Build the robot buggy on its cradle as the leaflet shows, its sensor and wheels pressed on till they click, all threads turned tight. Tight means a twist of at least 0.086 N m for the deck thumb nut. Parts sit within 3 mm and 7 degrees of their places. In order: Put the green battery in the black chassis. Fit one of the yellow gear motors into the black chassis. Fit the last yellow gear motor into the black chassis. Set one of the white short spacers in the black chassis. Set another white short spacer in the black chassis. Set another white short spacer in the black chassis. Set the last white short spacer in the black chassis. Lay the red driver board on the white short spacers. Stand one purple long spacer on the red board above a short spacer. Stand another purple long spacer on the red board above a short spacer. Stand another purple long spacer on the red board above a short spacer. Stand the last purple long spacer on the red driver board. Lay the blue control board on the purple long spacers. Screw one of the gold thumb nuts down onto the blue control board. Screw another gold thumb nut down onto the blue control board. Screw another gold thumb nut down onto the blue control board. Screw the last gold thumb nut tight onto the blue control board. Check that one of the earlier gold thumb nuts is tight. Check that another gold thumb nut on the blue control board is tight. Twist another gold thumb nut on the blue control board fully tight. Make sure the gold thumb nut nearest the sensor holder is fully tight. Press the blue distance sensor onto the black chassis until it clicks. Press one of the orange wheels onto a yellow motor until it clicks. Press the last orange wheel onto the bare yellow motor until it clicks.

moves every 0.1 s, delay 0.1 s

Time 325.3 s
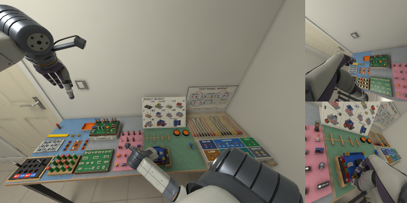C535 R496676332499600500573501568004t515534624i516561626m506544567r490540559l479540554e546644267 L418551339500600500562500421096t515512623i521394624m504394625r487393622l472396602e396534251

R502500499500447500500t500496500i500503499
R502500500500442500500t499495500i499504499
R500500500500441501500l501500501e573476531
R498499501500442501500i500503500m500500501r500500501
R499499501499441501500i500501500m500500502r500500502l500500502
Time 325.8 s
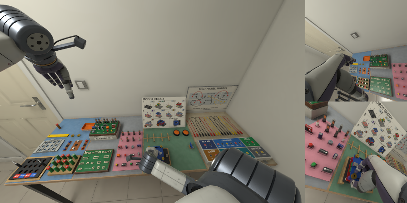C535 R496676332501600500490500599011t515528624i515565625m507544569r490540561l479540555e579635281 L418551339500600500562500421096t515512623i521394624m504394625r487393622l472396602e395534251

R499499501499440501500t500506500i500495500m500499505r500500505l500499504e556447559
R499499501499441501500t500505500i500495500
R501499502500449501500t500505500i500495500
R501499503500489502500t500504500i500499500
R499499502500531501500t500504500
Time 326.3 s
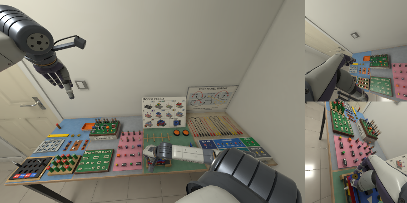C535 R496676331501600500413501549005t515533624i515563626m507543574r491540566l479539559e597613304 L418551339500600500562500421096t515512623i521394624m504394625r487393622l472396602e395534251

R499499500500555501500t500503499i501495499e469555441
R500499501501560500500t502508497i502491497m500500498r499501498l500501498
R500499502501561500500t503512496i502486496m500500497r500500497l501500497
R500500502500558500500i502485495m500500497r500500497l501500497e435539454
R500499501500537500500t502512496m500500497r500500497l501500497
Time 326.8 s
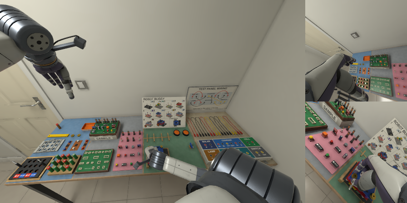C535 R496676331500600499486501599003t515535624i516561626m507543572r490540564l479539557e575638277 L418551339500600500562500421096t515512623i521394624m504394625r487393622l472396602e396534251

R500499501500517499500m500500497r500500497
Rm500500497r500500497l500500498
Rm500500497r500500497l500500498
R500499500
Ri502487496m500500497r500501497l500501498
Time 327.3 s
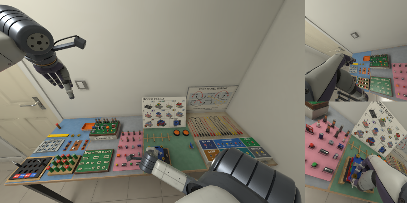C535 R496676331500600499510501600003t515534624i516561625m507544567r491540559l479539554e569640274 L418551339500600500562500421096t515512623i521394624m504394625r487393622l472396602e396534251

hold
R499498500m500500497
Rm500501498r499501499l500501499
hold
hold
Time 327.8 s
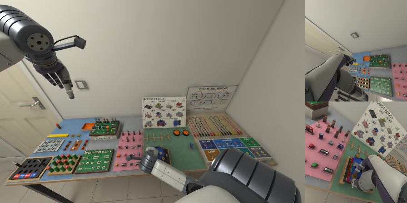C535 R496676331500600499510501599004t515534624i516561626m507545564r490541557l478541551e569640274 L418551339500600500562500421096t515512623i521394624m504394625r487393622l472396602e396534251

R500499500501523500500m500501499r500502499l500501499
R500499501501547500500e442514481
R498499499500558500500
R498499499500552499500t501509497i501490497
R499499499500513499500t500503499i500497499
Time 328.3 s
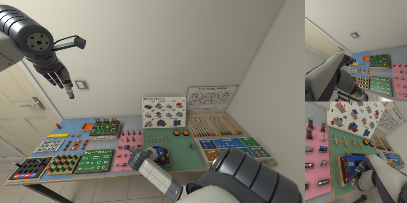C535 R496676332500600500571500570004t515534624i516561626m507546563r490543556l478542551e545644267 L418551339500600500562500421096t515512623i521394624m504394625r487393622l472396602e396534251

R501499500500471500500t500499500i500501500r500499500e537498508
R502499500500447500500t501496500i500502499
R502499500500442500500t501496500i500503500
R500500500500440500500t500497500e576475531
R499500500500440501500
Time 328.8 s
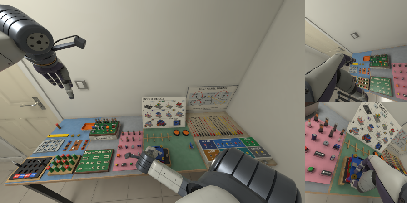C535 R496675332501600500500500600011t515530624i515565626m507546563r490542556l478542551e572639276 L418551339500600500562500421096t515512623i521394624m504394625r487393622l472396602e395534251

R499500500499441501500m500500502r500499502l500499501
R500501499499441501500t500505500i501493499m499498512r500498510l501497509
R500500499499440501500
R501499500499449501500
R501499502499487501500t500501500i500499500e509482519
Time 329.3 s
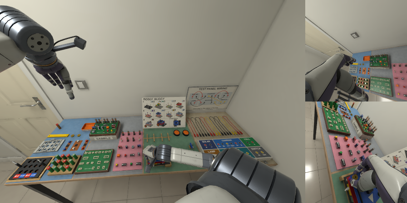C535 R495676331501600500415501553005t516532625i516561626m506543574r490540565l479539559e596615304 L418551339500600500562500421096t515512623i521394624m504394625r487393622l472396602e395534251

R500500502500530501500t500505498i501494498m500500499
R500500499500554501500t500510497i501489497m500500497r500500497l500500497
R501499499501560500500t502514496i502489496l501500497e454555438
R501499500500561499500t503512496m500500497r500500497
R500500501500561499500t503513496i502488496m500500497r500500497l501501497
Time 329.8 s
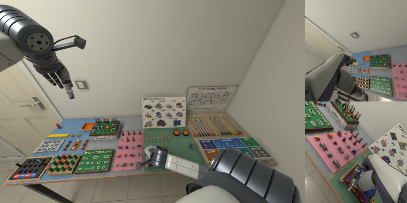C535 R496675332500600499477501597004t514533624i517560625m506544571r490540563l479539557e581635281 L418551339500600500562500421096t515512623i521394624m504394625r487393622l472396602e396534252

R500500501500560499500m500500497e426530462
R500499500501560499500m500500497r500500497l500500498
R500499499501561499500m500500497r500500497l500500498e423512482
R499499499500553499500t502509498i500491497r500500498
R499499499500514499500t500503499i500496499m500500501r500500501l500501500
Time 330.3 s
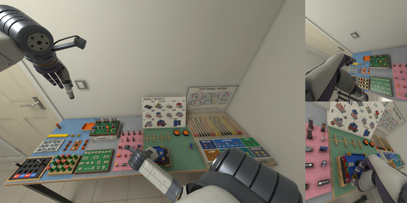C535 R496675332500600500571500571003t515534624i516561626m506544567r490540559l479540553e545644267 L418551339500600500562500421096t515512623i521394624m504394625r487393622l472396602e396534251

R500500499500471499500t500498500i501500500m500500502l500500501
R502500499500447500500t500496500i501502500e567493515
R501499499499442500500
R501500499500440500500
R499500500500440501500i500502500m500500501r500500501l501500501e573467540
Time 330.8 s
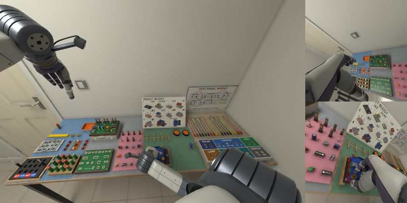C535 R496675332501600500501500600009t515530624i517563626m506544569r490540560l479540554e571639275 L418551339500600500562500421096t515512623i521394624m504394625r487393622l472396602e395534251

R499500500499440501500t500499500i499502500m500500502r500500502l500500502
R499500500499440501500t500504501i499495500m500500506r500500506l500499505
R500500500499440501500i499495500m500500505
R501499501499449501500t500505500i499494500l500500503
R501499502500488501500i500496499
